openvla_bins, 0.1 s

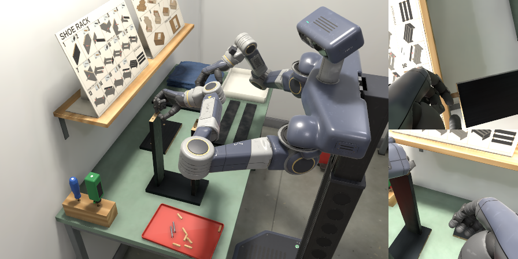R 54 -148 1355, -16 97 16, -95 -19 25, 50, tips 15 14 125, 21 79 125, 4 79 126, -12 80 122, -28 82 109. L -140 -53 1233, -78 62 4, 46 62 -64, 7, tips 18 -32 106, 18 -63 107, 7 -44 74, -10 -40 66, -22 -39 60. Base. Camera 1093, 0 -79 -62

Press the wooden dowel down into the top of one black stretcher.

128 128 128 128 128 128 133 128 128 128 128 128 128 128 128 128 128 128 128 128 128 128 128 128 128 128 128 128 17 128 128 128 128 128 128 128 128 128 128 128 128 128 128 128 128 128 128
